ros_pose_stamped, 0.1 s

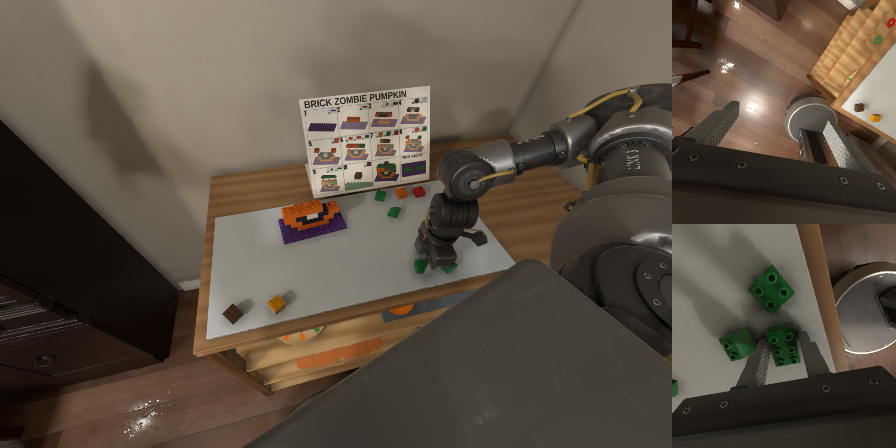R 307 -419 25, 0 0 -100, -91 42 0, 39. L 495 405 375, 0 0 -100, 0 -100 0, 110. Base. Head -30 50. Camera 117 -39 614, 56 -32 -77, -50 -87 0
right_pose: {position: {x: 0.3066, y: -0.4185, z: 0.0249}, orientation: {x: -0.537, y: 0.844, z: 0.000, w: 0.000}}
right_gripper: {position: 0.0387}
left_pose: {position: {x: 0.4949, y: 0.4048, z: 0.3754}, orientation: {x: -1.000, y: 0.000, z: 0.000, w: 0.000}}
left_gripper: {position: 0.1100}
base: {forward: 0.0000, left: 0.0000, turn_left: 0.000}
head: {pan: -0.524, tilt: 0.873}

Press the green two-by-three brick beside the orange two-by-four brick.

right_pose: {position: {x: 0.3065, y: -0.4184, z: 0.0250}, orientation: {x: -0.535, y: 0.845, z: -0.001, w: 0.001}}
left_pose: {position: {x: 0.4948, y: 0.4050, z: 0.3753}, orientation: {x: -1.000, y: -0.001, z: 0.000, w: 0.000}}
